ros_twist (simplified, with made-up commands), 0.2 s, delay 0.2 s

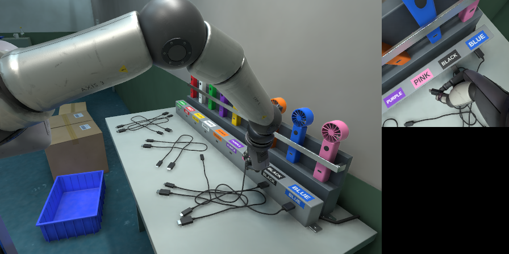R 597 -157 897, 13 82 -55, 21 -57 -79, 0, tips 12 30 105, 13 46 106, 6 37 55, -8 36 49. Base. Camera 170 -573 1269, 45 78 -43, 87 -49 1

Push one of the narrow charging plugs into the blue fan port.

twist: {linear: {x: 0.055, y: -0.094, z: 0.037}, angular: {x: 0.66, y: 0.09, z: -0.90}}
gripper: {position: 0.000}
thumb: {thumb_x: 0.000, thumb_y: 0.000, thumb_z: 0.000}
index: {index_x: 0.000, index_y: 0.000, index_z: 0.000}
middle: {middle_x: 0.000, middle_y: 0.000, middle_z: 0.000}
ring: {ring_x: 0.000, ring_y: 0.000, ring_z: 0.000}
cmd_vel: {linear: {x: 0.000, y: 0.000}, angular: {z: 0.00}}
